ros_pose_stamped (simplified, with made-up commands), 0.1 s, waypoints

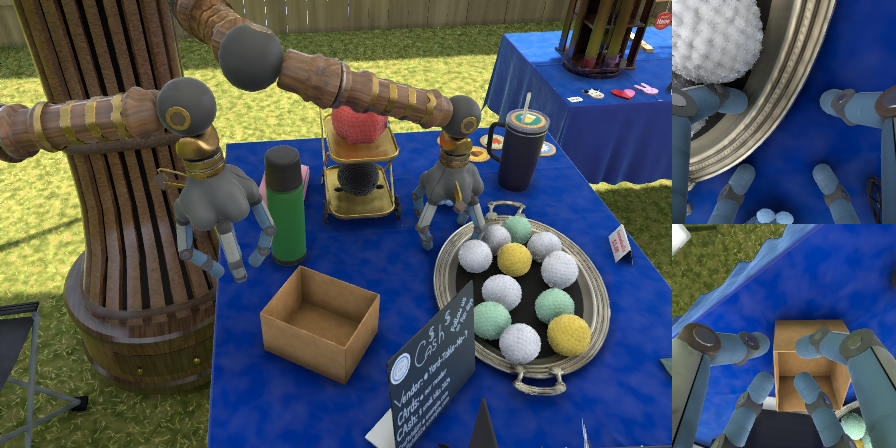R 726 245 184, 11 13 -99, -6 99 12, 42, tips 0 -33 179, 29 0 179, 0 29 179, -29 0 179. L 552 710 20, 2 1 -100, 50 -87 0, 99, tips 0 60 179, 60 0 179, 0 -59 179, -59 0 179. Camera 1453 243 844, -75 18 -63, 24 97 0
right_pose: {position: {x: 0.7262, y: 0.2454, z: 0.1839}, orientation: {x: -0.028, y: 0.996, z: 0.062, w: 0.056}}
right_gripper: {position: 0.0422}
right_thumb: {thumb_x: 0.0000, thumb_y: -0.0332, thumb_z: 0.1786}
right_index: {index_x: 0.0286, index_y: 0.0000, index_z: 0.1787}
right_middle: {middle_x: 0.0000, middle_y: 0.0286, middle_z: 0.1787}
right_ring: {ring_x: -0.0286, ring_y: 0.0000, ring_z: 0.1787}
left_pose: {position: {x: 0.5520, y: 0.7102, z: 0.0201}, orientation: {x: -0.966, y: -0.259, z: -0.013, w: 0.003}}
left_gripper: {position: 0.0995}
left_thumb: {thumb_x: 0.0000, thumb_y: 0.0597, thumb_z: 0.1786}
left_index: {index_x: 0.0597, index_y: -0.0003, index_z: 0.1787}
left_middle: {middle_x: 0.0000, middle_y: -0.0594, middle_z: 0.1787}
left_ring: {ring_x: -0.0593, ring_y: 0.0000, ring_z: 0.1787}

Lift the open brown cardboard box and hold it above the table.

right_pose: {position: {x: 0.7331, y: 0.2750, z: 0.1839}, orientation: {x: -0.026, y: 0.996, z: 0.062, w: 0.056}}
right_gripper: {position: 0.0312}
right_thumb: {thumb_x: 0.0000, thumb_y: -0.0292, thumb_z: 0.1786}
right_index: {index_x: 0.0276, index_y: 0.0000, index_z: 0.1787}
right_middle: {middle_x: 0.0000, middle_y: 0.0276, middle_z: 0.1787}
right_ring: {ring_x: -0.0276, ring_y: 0.0000, ring_z: 0.1787}
left_pose: {position: {x: 0.5448, y: 0.7080, z: 0.0161}, orientation: {x: -0.965, y: -0.261, z: 0.000, w: 0.000}}
left_gripper: {position: 0.0999}
left_thumb: {thumb_x: 0.0000, thumb_y: 0.0598, thumb_z: 0.1786}
left_index: {index_x: 0.0530, index_y: -0.0022, index_z: 0.1789}
left_middle: {middle_x: 0.0000, middle_y: -0.0598, middle_z: 0.1787}
left_ring: {ring_x: -0.0597, ring_y: 0.0000, ring_z: 0.1787}
